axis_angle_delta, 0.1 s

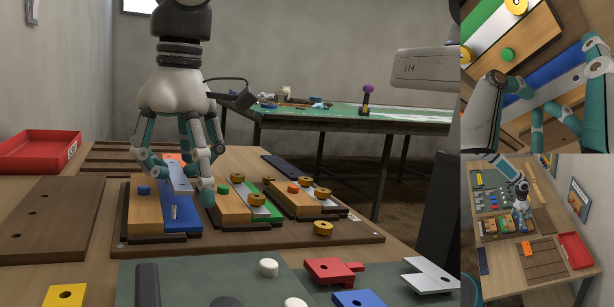R 631 77 48, 0 -1 -100, 100 2 0, 23, tips 0 -21 134, 93 -31 143, 10 15 133, -11 15 133, -97 -32 142. Base. Camera 672 543 195, -24 -94 -23, -97 23 8

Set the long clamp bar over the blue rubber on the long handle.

position: 0.4 1.1 -0.3; rotation: 0.97 -0.22 -0.02 0.3; gripper: 0.8; thumb: 0.0 0.5 -0.4; index: 0.0 0.0 0.0; middle: 0.0 -0.5 -0.2; ring: 0.0 -0.4 -0.2; little: -0.4 -0.1 -0.3
base: 0.0 0.0 0.0
